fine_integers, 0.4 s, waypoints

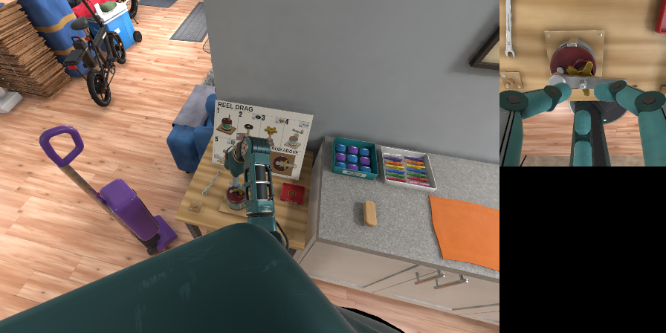R 214 495 192, 0 0 -100, 37 -93 0, 29, tips 0 -23 152, 20 11 152, -20 11 152. Base. Head 66 54. Camera 60 67 898, 24 54 -81, 91 -41 0
21351,49539,19166,-30828,-5856,-8,2935,0,-2317,15248,1980,1143,15204,-1982,1144,15211,0,0,0,11496,9418

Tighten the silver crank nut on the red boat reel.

21347,49556,21759,-30850,-5852,4,2969,0,-2318,15240,2036,1129,15203,-2037,1130,15210,-2,-1,0,11491,9418
